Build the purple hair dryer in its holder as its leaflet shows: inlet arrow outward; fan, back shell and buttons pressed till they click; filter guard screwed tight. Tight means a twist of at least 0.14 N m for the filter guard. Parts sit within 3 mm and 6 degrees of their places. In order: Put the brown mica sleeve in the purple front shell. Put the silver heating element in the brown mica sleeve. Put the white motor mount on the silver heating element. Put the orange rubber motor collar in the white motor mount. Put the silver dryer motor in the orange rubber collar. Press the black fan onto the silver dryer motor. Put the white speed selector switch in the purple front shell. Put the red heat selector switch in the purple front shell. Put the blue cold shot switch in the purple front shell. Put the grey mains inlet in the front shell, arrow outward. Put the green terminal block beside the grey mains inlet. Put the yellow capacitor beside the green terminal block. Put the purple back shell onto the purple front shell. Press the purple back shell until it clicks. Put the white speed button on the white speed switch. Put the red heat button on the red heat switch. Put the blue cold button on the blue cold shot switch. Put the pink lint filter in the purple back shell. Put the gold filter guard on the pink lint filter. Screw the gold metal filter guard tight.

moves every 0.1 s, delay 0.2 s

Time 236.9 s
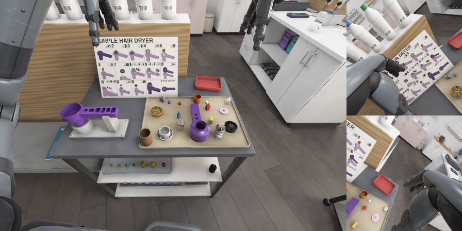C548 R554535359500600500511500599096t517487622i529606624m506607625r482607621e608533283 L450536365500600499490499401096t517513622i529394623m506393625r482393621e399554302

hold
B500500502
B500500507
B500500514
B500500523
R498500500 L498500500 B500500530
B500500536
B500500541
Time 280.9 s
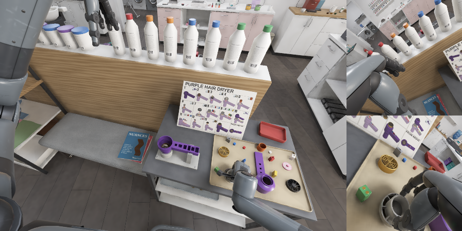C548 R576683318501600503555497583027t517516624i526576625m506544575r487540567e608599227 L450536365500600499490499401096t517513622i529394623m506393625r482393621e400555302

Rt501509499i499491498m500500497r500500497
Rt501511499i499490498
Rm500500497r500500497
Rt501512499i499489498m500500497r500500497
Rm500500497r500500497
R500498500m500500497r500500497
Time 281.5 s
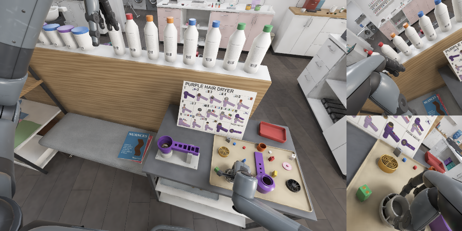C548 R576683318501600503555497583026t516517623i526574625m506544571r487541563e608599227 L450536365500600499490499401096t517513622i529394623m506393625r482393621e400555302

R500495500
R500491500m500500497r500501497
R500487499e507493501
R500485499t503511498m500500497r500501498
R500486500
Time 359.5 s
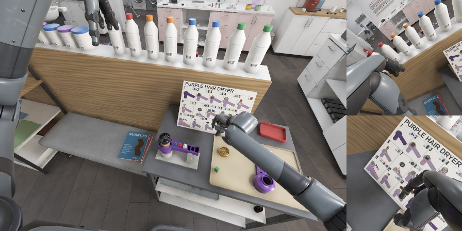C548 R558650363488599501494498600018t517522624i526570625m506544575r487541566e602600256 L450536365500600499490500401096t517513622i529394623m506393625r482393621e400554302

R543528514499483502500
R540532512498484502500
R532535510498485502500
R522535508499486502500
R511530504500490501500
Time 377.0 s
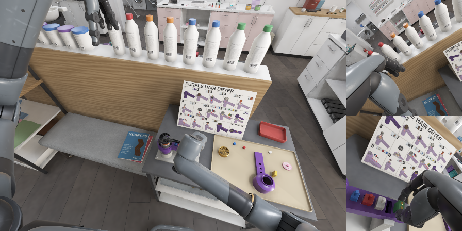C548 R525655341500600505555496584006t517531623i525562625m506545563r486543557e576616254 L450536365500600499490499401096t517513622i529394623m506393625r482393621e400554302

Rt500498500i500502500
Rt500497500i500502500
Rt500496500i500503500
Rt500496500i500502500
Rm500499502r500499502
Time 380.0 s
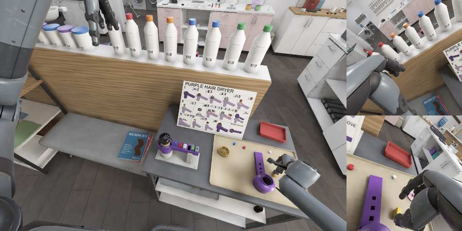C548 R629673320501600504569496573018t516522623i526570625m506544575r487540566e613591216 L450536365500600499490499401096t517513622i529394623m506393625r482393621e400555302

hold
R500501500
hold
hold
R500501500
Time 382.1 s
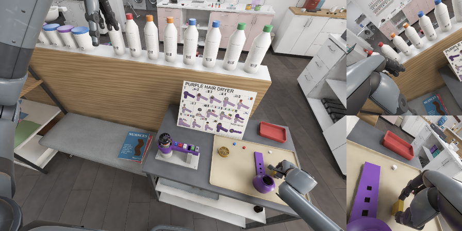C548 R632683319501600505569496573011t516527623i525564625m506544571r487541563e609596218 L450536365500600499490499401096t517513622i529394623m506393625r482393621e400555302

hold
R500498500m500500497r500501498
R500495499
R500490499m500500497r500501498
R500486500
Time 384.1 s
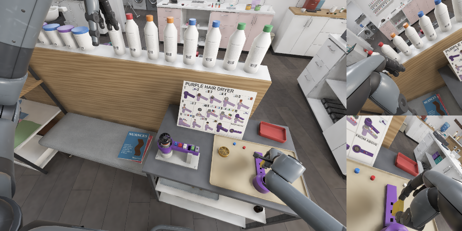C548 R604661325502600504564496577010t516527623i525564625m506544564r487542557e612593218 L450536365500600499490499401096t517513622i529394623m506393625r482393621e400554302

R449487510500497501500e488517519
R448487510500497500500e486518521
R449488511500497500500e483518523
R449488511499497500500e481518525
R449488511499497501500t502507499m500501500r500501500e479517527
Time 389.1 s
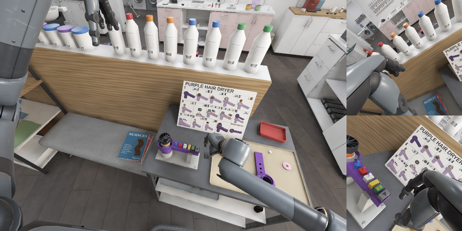C548 R542649334491600503493496600017t517523624i526569625m506544575r487541566e608599241 L450536365500600499490499401096t517513622i529394623m506393625r482393621e400554302

R523503492499482503500
R523502492499482503500
R523503492499481502500
R523503492498481502500
R524503492498482502500
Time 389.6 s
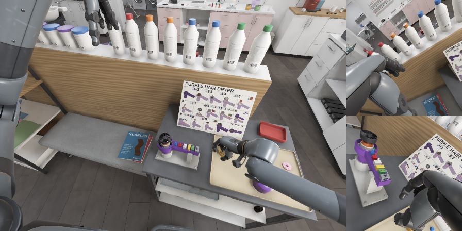C548 R556651329486599497457497590017t517523624i526569625m506544575r487541566e623575239 L450536365500600499490499401096t517513622i529394623m506393625r482393621e400554303

R525503492498483502500
R524503492498483502500
R523502492497482502500e501485508
R522502492497481501500
R521503491497481502500
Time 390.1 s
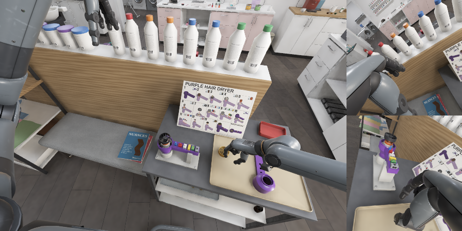C548 R567652325485599491433497574017t517523624i526569625m506544575r487541566e626559245 L450536365500600499490499401096t517513622i529394623m506393625r482393621e400554302

R521503491497481502500
R521503490497480502500
R522503491497480501500
R522503491496481501500
R522503492496481500500
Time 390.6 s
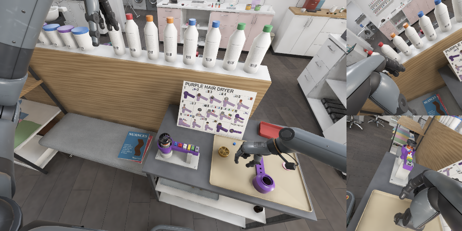C548 R579653320488598483412497547017t517523624i526569625m506544575r487541566e625561246 L450536365500600499490499401096t517513622i529394623m506393625r482393621e400555302

R522503491497481500500
R522503491497481500500
R521503491497482500500
R522504492497481500500
R522505491497481500500
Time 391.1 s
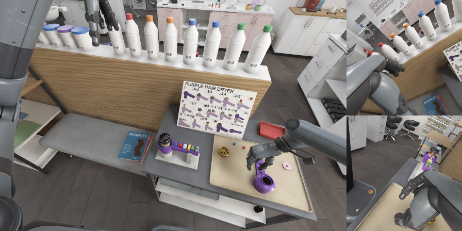C548 R593655315495597474401498511017t517523624i526569625m506544575r487541566e623566252 L450536365500600499490499401096t517513622i529394623m506393625r482393621e400555302

R521505492497481499500e494505515
R521507492497482499500
R520508492497482499500
R519511492497481498500
R517514493498483498500
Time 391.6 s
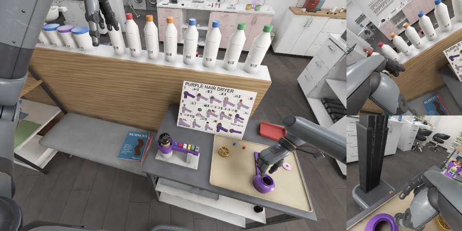C548 R605658310505595470403498477017t517523624i526569625m506544575r487541566e620570259 L450536365500600499490499401096t517513622i529394623m506393625r482393621e400555302

R512516495498488499500
R507515497499494499500
R503509499
R501503499500499499500
hold
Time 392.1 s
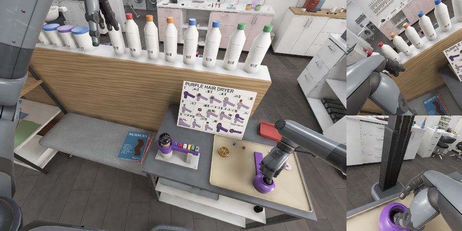C548 R611665308513594469408499460017t517523624i526569625m506544575r487541566e616575263 L450536365500600499490499401096t517513622i529394623m506393625r482393621e400555302

R499499500500500500500
Ri500501500
R500500500t500494501i501508502m500500507
Rt500483502i502520502m500505525
Rt500472500i503529499m500529543
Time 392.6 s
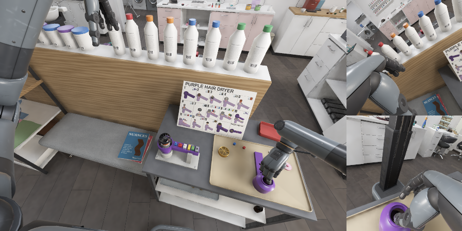C548 R611665308513594469409499459019t517522624i526572626m506543577r487541566e616575263 L450536365500600499490499401096t517513622i529394623m506393625r482393621e400555302

Rt500471497i503526496m500552539
Ri502516496m500551521
Ri501507498m500535505
Rm500517500
Rm500507500
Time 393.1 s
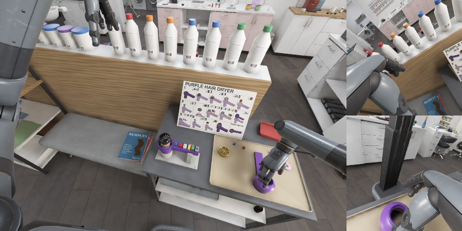C548 R611665308513594469409499459096t516488622i529606623m506600625r487541566e616575263 L450536365500600499490499401096t517513622i529394623m506393625r482393621e400555302

hold
Re499509495
Re497517490
Re495521488
Re493522489
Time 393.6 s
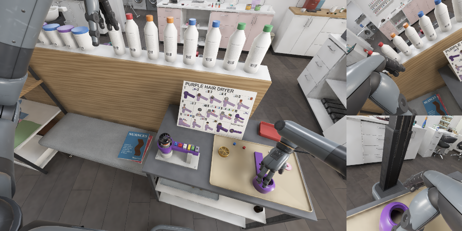C548 R611665308513594469409499459096t516487622i529606623m506607625r487541566e616576262 L450536365500600499490499401096t517513622i529394623m506393625r482393621e400554302

R500500500e490523490
Re489523492
Re487522493
Re485522494
Re483522496
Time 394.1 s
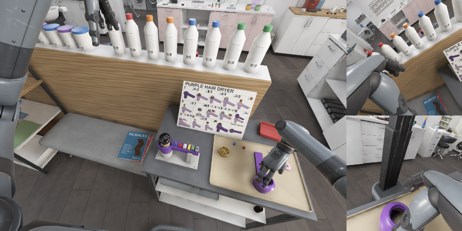C548 R611665308513594469409499459096t516487622i529606623m506607625r487541566e610590256 L450536365500600499490499401096t517513622i529394623m506393625r482393621e400554302

Re483520497
R500500500
hold
hold
hold
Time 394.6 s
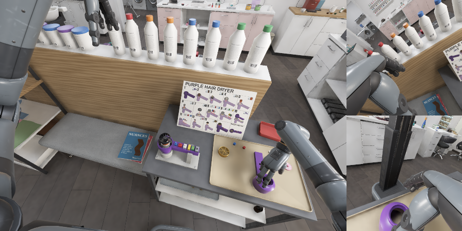C548 R611665308513594469409499459096t516487622i529606623m506607625r487541566e604598255 L450536365500600499490499401096t517513622i529394623m506393625r482393621e400555302

R500502500t500503501i499491502m500496500
R500504500t500509502i499485502m500490500
R499507499t500511502i499485501m500489500e502498501
R499508499t500511501i499489500m500489500e503497501
R500510499t500511500i500497500m500488500e501497502
R500511500501500500500t500509500i500497500m500495500e500498504
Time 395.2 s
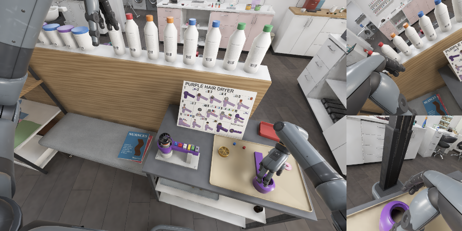C548 R610667308513594469409499459080t517497624i528590625m506597625r487541566e605597255 L450536365500600499490499401096t517513622i529394623m506393625r482393621e400554302

R500511500t500502500m500495500e500498504
R500509500t500502500i500496500m500495500e500498504
R500506500t500502500i500496500
R500504500i500496500m500495500
Rt500502500i500496500m500495500
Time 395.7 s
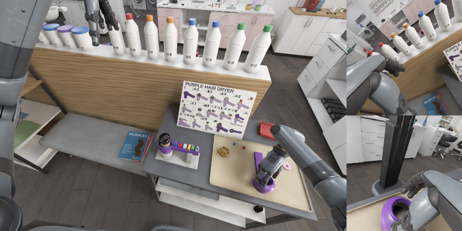C548 R611673308513594469409499459062t517506624i527585625m506585625r487541566e605596257 L450536365500600499490499401096t517513622i529394623m506393625r482393621e400555302

Rt500502500i500496500m500495500
Rt500502500i500495500m500495500
Rt500503500i500495500m500494500
Ri499495500m500500499
Rt500499500i499494500m500502500
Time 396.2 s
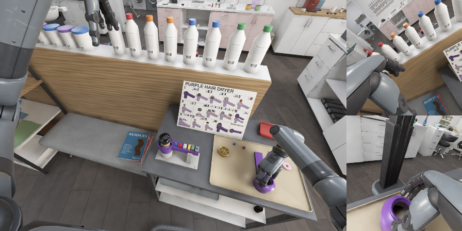C548 R611674308513594469409500459051t517510624i526577625m506577625r487541566e604596258 L450536365500600499490499401096t517513622i529394623m506393625r482393621e400555302

Ri499494500
Rt500504500i500498500m500498500
Rt501513499i500497499m500493499r500500498
Rt501521497i500493498m500490497r500500497
R500498500t501520497i499491498m500491498r500500497
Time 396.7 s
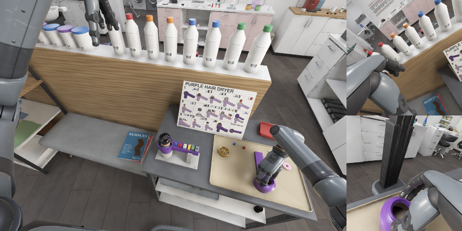C548 R611674308513594469409500459048t517511624i526574625m506576625r487541566e604596258 L450536365500600499490499401096t517513622i529394623m506393625r482393621e400555302

R500496500t501521497i499487498m500489498r500500497e506495499
R500491500i499486497r500500497e510490498
R500485500r500500497e513487496
R500484500t503520497r500500497e512488496
R500486499e509491497
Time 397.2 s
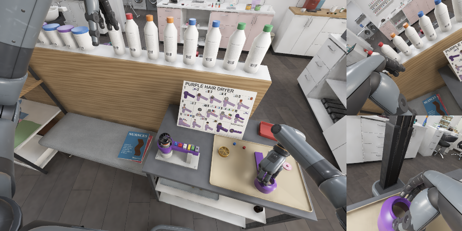C548 R610670308513594470409500459044t516513624i526573625m506574625r487541561e608593257 L450536365500600499490499401096t517513622i529394623m506393625r482393621e400554302

R500491499m500491497r500501498e505494498
hold
hold
Rr500501499
R499498501
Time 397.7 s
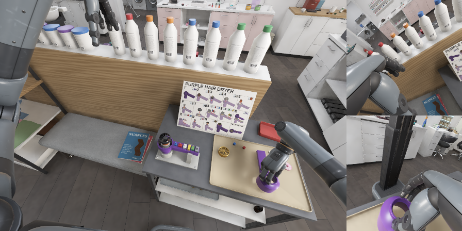C548 R611666308513594469409500459044t517513624i526573625m506574624r487542558e611590256 L450536365500600499490499401096t517513622i529394623m506393625r482393621e400555302

R494488502500503500500e508491497
R487477504501506500500e513486493
R476472508501510500500e510489491
R465473512501514500500
R458476515500517501500
R456479516500517501500
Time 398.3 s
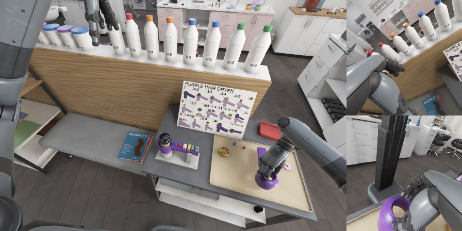C548 R605658310511595469406500467044t517513624i526573625m506574624r486543557e614586253 L450536365500600499490499401096t517513622i529394623m506393625r482393621e399555302

R455481517501517501500
R455482517501517501500
R454482516501517501500
R455482516501517501500
R455482516501517501500
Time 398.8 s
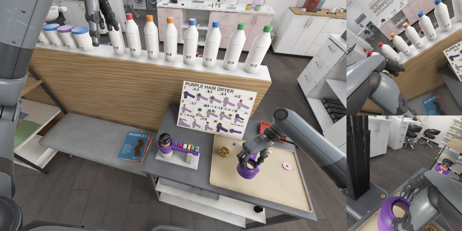C548 R581647318500595468400499498044t517513624i526573625m506574624r486543557e614588251 L450536365500600499490499401096t517513622i529394623m506393625r482393621e400555302

R455482516501517501500e492511500
R454482516502517501500
R454482516502517501500
R455482516501517501500
R455482516501517501500
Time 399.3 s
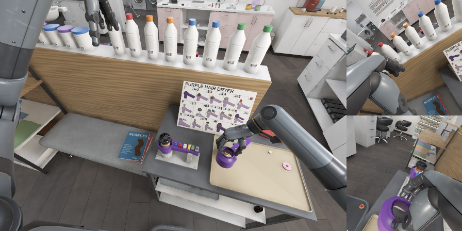C548 R553636328488595472405497532044t517513624i526573625m506574624r486543557e609593252 L450536365500600499490499401096t517513622i529394623m506393625r482393621e400555302

R455482516502517500500
R454482516502517500500
R454482516502517500500
R454482516501517500500
R454484516501517500500
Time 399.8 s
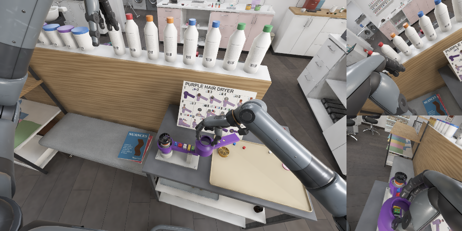C548 R531628336480595478418496557044t517513624i526573625m506574624r486543557e604597257 L450536365500600499490499401096t517513622i529394623m506393625r482393621e400555302

R453486517502517500500
R451490517502517499500
R452497516502517499500
R455510515502517499500
R461523513501516500500
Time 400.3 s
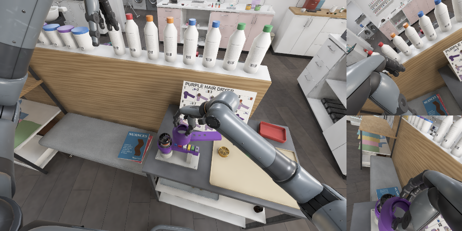C548 R506620345474596486439495579044t517513624i526572625m506574624r486543557e591602268 L450536365500600499490499401096t517513622i529394623m506393625r482393621e400555302

R475533509501512500500t502522497m500488497
R490537504501507499500
R499532501501503499500
R501524499
R501513500
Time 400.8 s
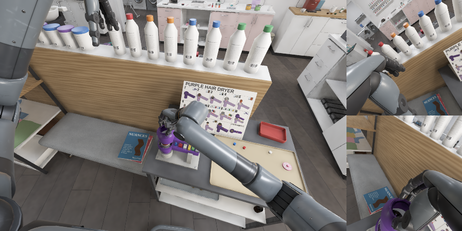C548 R489631351472596494460494591041t517514624i526569624m506575625r486543557e576608270 L450536365500600499490499401096t517513622i529394623m506393625r482393621e400555302

hold
hold
hold
hold
hold
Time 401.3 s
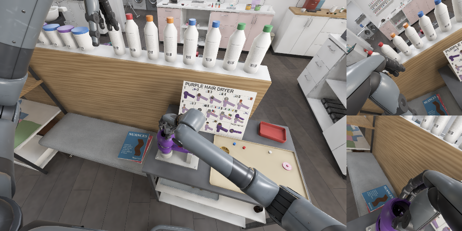C548 R489638351472596495460494592041t517514624i526569624m506575625r486543557e575609268 L450536365500600499490499401096t517513622i529394623m506393625r482393621e400555302

R501500499
R501500499
Rt501521496i500492498m500487495
hold
hold
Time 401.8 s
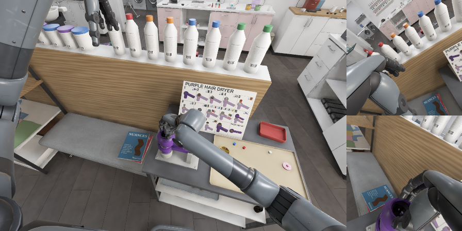C548 R489638351472596495460494592041t517514624i526569624m506575625r486543557e576609268 L450536365500600499490499401096t517513622i529394623m506393625r482393621e400555302

R501500500
R501500500500500502500
R501500500500500503500
R501499500500500504500
R501499500500500505500
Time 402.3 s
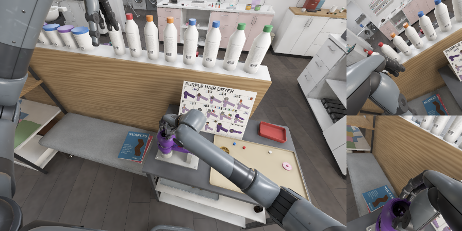C548 R490638351471595494460493592041t517514624i526569624m506575625r486543557e576610268 L450536365500600499490499401096t517513622i529394623m506393625r482393621e400555302

R502500500500499506500
R501500499500499505500
R501500499500500505500
R501500500500500504500
R500500500
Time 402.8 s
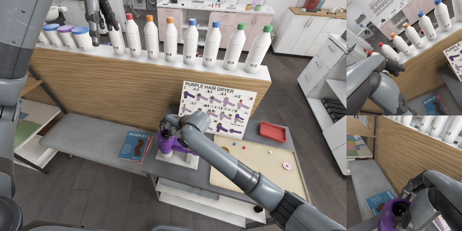C548 R490638351462592494460490591041t517514624i526569624m506575625r486543557e577610265 L450536365500600499490499401096t517513622i529394623m506393625r482393621e400555302

R500500500499500501500
Rt500521496i500492499m500487496
hold
hold
R500500499
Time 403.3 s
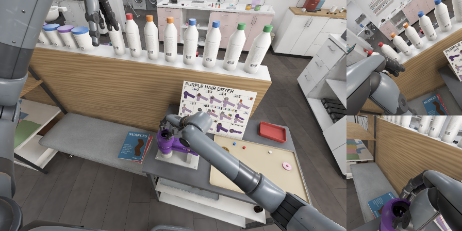C548 R490638351459591493461489591041t517514624i526569624m506575625r486543557e578611264 L450536365500600499490499401096t517513622i529394623m506393625r482393621e400555302

R500500499500500501500
R500501499
R500501500500500501500
R500502500
R500502500500500501500
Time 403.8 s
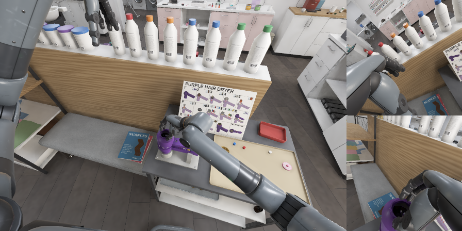C548 R490639351458591493461488591041t516514624i525568625m506575625r486543557e578611264 L450536365500600499490499401096t517513622i529394623m506393625r482393621e400555302

R500503500
R500503500
R500504499
R500504499
R500503500
